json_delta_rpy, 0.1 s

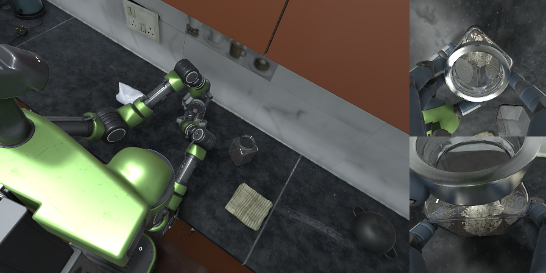R 636 -165 919, 78 13 -62, 17 -98 1, 85, tips 0 -51 145, 12 52 147, -12 52 146. L 663 -162 998, 0 0 -100, 71 -71 0, 78, tips 0 48 146, 12 -47 147, -12 -47 147. Camera -123 -361 1942, 56 9 -82, 37 -92 15

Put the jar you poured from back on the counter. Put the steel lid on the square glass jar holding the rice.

{"right": {"grip": 0.56}, "left": {"position": {"x": -0.4, "y": 0.0, "z": 0.2}, "rotation": {"roll": 0.1, "pitch": 0.2, "yaw": -4.0}, "grip": 0.50}}
